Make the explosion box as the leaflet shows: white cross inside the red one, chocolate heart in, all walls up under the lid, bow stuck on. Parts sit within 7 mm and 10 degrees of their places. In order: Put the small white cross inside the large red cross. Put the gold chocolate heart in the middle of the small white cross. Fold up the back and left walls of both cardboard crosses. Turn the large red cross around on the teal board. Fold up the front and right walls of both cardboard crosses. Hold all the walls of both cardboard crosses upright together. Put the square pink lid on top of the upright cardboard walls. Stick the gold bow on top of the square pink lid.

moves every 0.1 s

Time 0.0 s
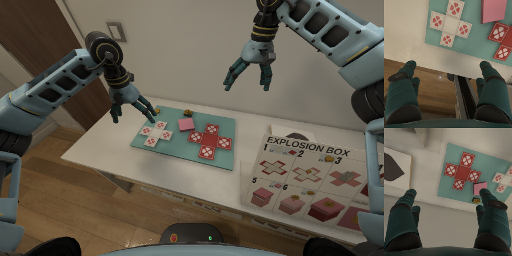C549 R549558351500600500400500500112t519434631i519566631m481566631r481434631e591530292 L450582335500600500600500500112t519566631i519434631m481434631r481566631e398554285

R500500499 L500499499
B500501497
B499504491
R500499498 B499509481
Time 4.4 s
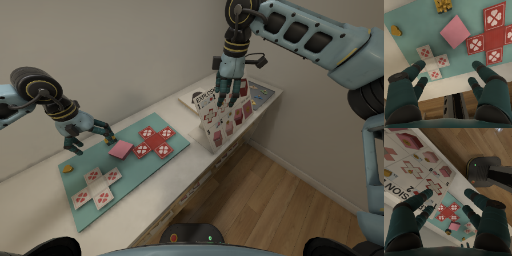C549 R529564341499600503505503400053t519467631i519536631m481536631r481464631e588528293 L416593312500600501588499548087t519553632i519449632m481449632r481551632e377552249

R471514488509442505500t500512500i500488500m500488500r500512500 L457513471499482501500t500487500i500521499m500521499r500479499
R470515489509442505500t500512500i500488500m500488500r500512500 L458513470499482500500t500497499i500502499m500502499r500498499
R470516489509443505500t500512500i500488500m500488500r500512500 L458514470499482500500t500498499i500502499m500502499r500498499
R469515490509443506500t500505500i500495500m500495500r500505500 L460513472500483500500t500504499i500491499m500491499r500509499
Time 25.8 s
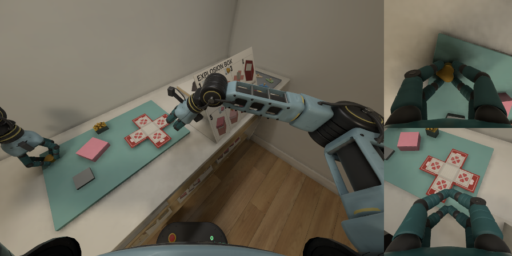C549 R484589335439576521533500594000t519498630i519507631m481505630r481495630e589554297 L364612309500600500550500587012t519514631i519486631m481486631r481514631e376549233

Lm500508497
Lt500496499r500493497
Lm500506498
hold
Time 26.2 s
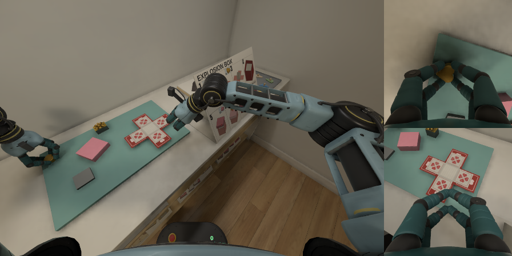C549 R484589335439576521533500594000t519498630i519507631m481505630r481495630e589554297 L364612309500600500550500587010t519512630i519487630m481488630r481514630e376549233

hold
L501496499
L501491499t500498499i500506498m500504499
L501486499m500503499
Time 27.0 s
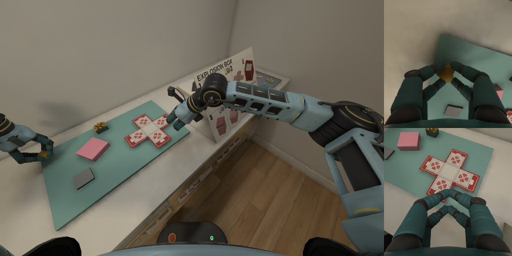C549 R484589335439576521533500594000t519498630i519507631m481505630r481495630e589554297 L364604308500600500550500587008t519511630i519487630m481489630r481513630e376548232

hold
hold
hold
hold
hold
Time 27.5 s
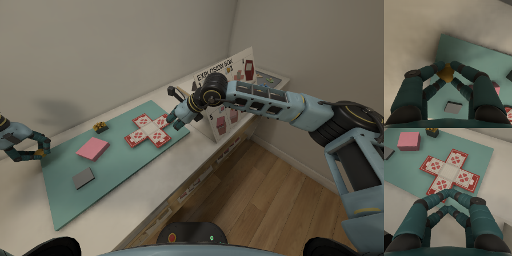C549 R484589335439576521533500594000t519498630i519507631m481505630r481495630e589554297 L364601308500600500550500587008t519511630i519487630m481489630r481513630e376549232

L514494505500495500500
L528489511500489500500
L544489518500483500500
L554493523500478500500
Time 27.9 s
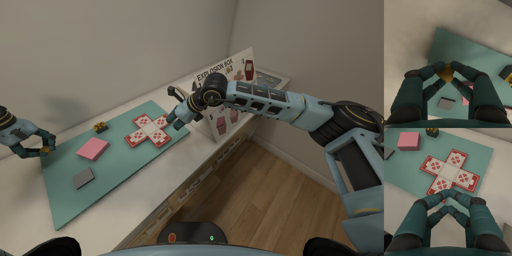C549 R484589335439576521533500594000t519498630i519507631m481505630r481495630e589554297 L371599311500600500542500591008t519511630i519487630m481489630r481513630e376549235

L560496525500476500500
L562498526500475500500
L563499526500474500500e505508537
L563499526501474500500e507507541
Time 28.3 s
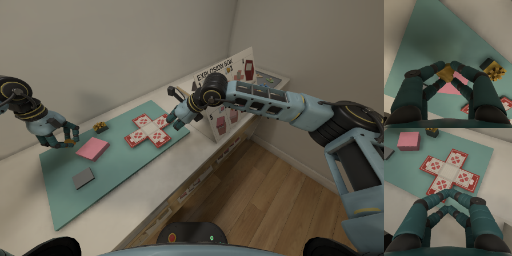C549 R484589335439576521533500594000t519498630i519507631m481505630r481495630e589554297 L389599320499600500517501599008t519511630i519487630m481489630r481513630e377552245

L563499526500474500500e511506544
L563499526500474500500
L563499526500474499500
L564499526501473499500
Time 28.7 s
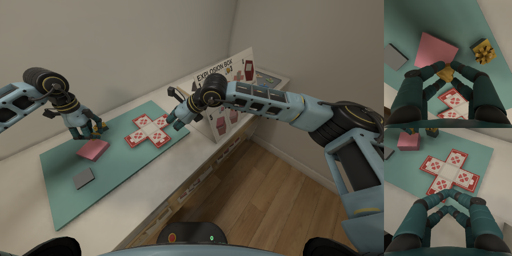C549 R484589335439576521533500594000t519498630i519507631m481505630r481495630e589554297 L408599328499600499488501599008t519511630i519487630m481489629r481513630e380554258

L564499526501474499500
L564499526501474500500
L563499527501474500500
L563499526500474500500
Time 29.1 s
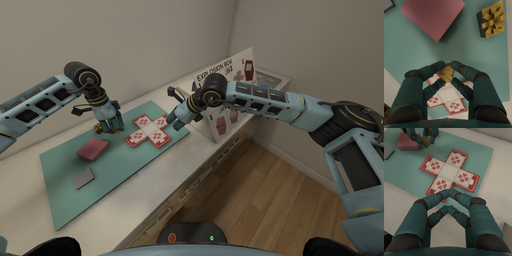C549 R484589335439576521533500594000t519498630i519507631m481505630r481495630e589554297 L428599337499600499461500592009t519512630i519487630m481488630r481513630e388557273

L563499526500474500500t499499499r501493497
L561501525501474500500
L553507521501478500500
L541513516501483500500
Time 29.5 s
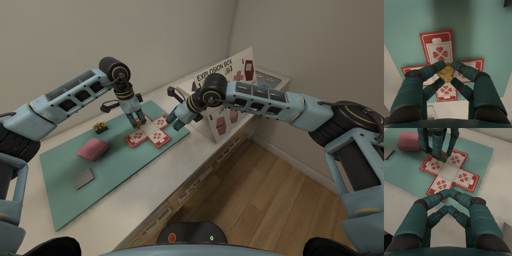C549 R484589335439576521533500594000t519498630i519507631m481505630r481495630e589554297 L446600345499600499437501578010t519514630i519488630m481487630r481513630e400558286

L526512509t499497499i501505498r501494498
L513508504501495499500
hold
hold
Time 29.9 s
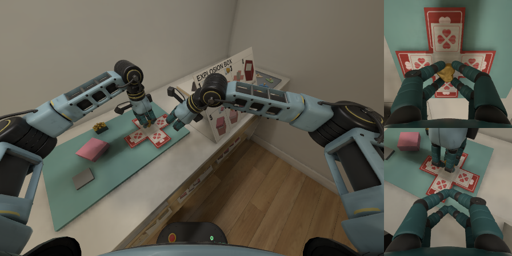C549 R484589335439576521533500594000t519498630i519507631m481505630r481495630e589554297 L452603348500600499431500572010t519514630i519488630m481486630r481513630e405560289

hold
hold
hold
L499509500500493500500
L499517500500487500500
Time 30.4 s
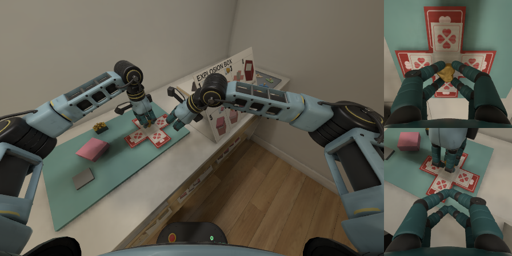C549 R484589335439576521533500594000t519498630i519507631m481505630r481495630e589554297 L452603348500600499430500571010t519514630i519488630m481486630r481513630e405560289

L499520500500487500500
L499516499i501504499m501504499r501495499
Lt500499500i500501500m500502500r500498500
L500504499t500501500i500499500m500499500r500501500
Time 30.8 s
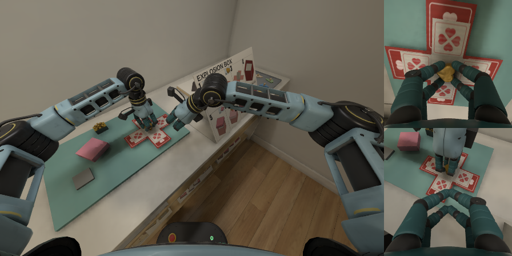C549 R484589335439576521533500594000t519498630i519507631m481505630r481495630e589554297 L452609348500600499422501563011t519514630i519487630m481485631r481513631e404562288

Lt500504500i500497500m500497500r500503500
Lt500506500i500495500m500495500r500505500
Lt499512500i500488500m500489500r500512500
Lt499509501i500486500r500512500
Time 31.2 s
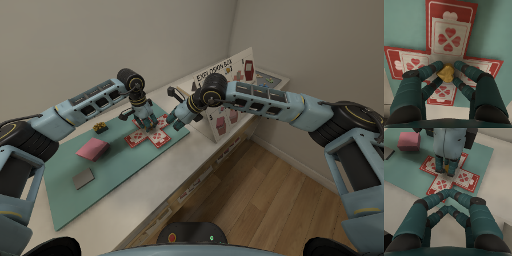C549 R484589335439576521533500594000t519498630i519507631m481505630r481495630e589554297 L452609348500600499422501563023t519521630i519482631m481480631r481519631e404562289

Li500491500m500494500r500508500
Li500497500r500503500
hold
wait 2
L499487499
